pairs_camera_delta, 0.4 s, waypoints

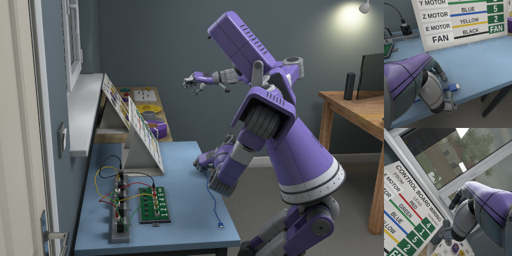R -21 -181 2108, -70 57 44, -71 -51 -48, 14, tips 17 27 106, 17 67 108, 7 43 74, -10 40 66. L 58 190 2027, -8 66 75, 99 0 11, 14, tips 17 -26 107, 17 -67 108, 6 -43 74, -10 -41 66. Base. Camera 843, 3 -95 -32

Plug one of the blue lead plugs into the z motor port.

R: position x=+0 y=+0 z=+0 grip=+1 thumb thumb_x=-1 thumb_y=+0 thumb_z=+0 index index_x=+0 index_y=+1 index_z=+0 middle middle_x=+0 middle_y=+0 middle_z=+0 ring ring_x=+0 ring_y=+0 ring_z=+0 | L: position x=-3 y=+12 z=+15 rotation rx=+0.1 ry=-0.2 rz=-0.1 grip=-1 thumb thumb_x=+0 thumb_y=+0 thumb_z=+0 index index_x=+0 index_y=+0 index_z=+0 middle middle_x=+0 middle_y=+0 middle_z=+0 ring ring_x=+0 ring_y=+0 ring_z=+0
